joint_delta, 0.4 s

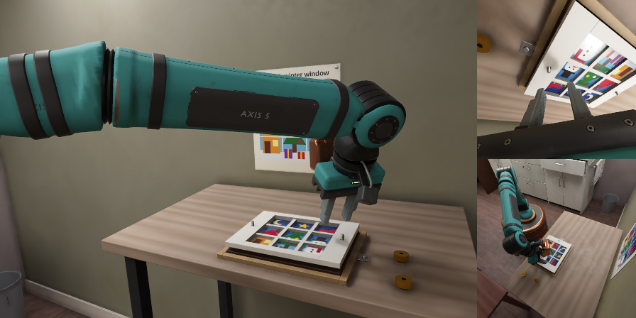R joints 49 31 68 27 79 -90, 735 -617 77, 37 26 -89, -58 81 0, 35. Camera 93 -699 326, 90 39 -20, 39 -92 -6

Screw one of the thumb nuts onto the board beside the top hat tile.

R496559389413608373500
